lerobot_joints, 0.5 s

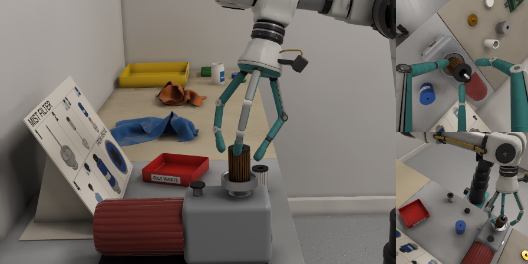R joints 103 1 -87 94 -98 75 -104, 448 272 222, 27 32 -91, 89 27 36, 64, tips 0 -37 200, 33 19 199, -34 19 200. Torso joints 310. Camera 508 1305 577, 1 -96 -30, -100 0 -3
{"j1.pos": 103.3, "j2.pos": 0.5, "j3.pos": -86.5, "j4.pos": 93.8, "j5.pos": -98.1, "j6.pos": 75.1, "j7.pos": -103.8, "grip.pos": 36, "thumb_x.pos": 0.0, "thumb_y.pos": -37.4, "thumb_z.pos": 199.7, "index_x.pos": 33.4, "index_y.pos": 19.3, "index_z.pos": 199.1, "middle_x.pos": -33.5, "middle_y.pos": 19.4, "middle_z.pos": 199.6, "t1.pos": 310.5}

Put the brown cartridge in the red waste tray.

{"j1.pos": 102.4, "j2.pos": 0.5, "j3.pos": -87.5, "j4.pos": 94.2, "j5.pos": -99.3, "j6.pos": 74.2, "j7.pos": -103.3, "grip.pos": 26, "thumb_x.pos": 0.0, "thumb_y.pos": -27.5, "thumb_z.pos": 199.7, "index_x.pos": 25.9, "index_y.pos": 15.4, "index_z.pos": 199.2, "middle_x.pos": -24.7, "middle_y.pos": 14.8, "middle_z.pos": 199.6, "t1.pos": 310.5}
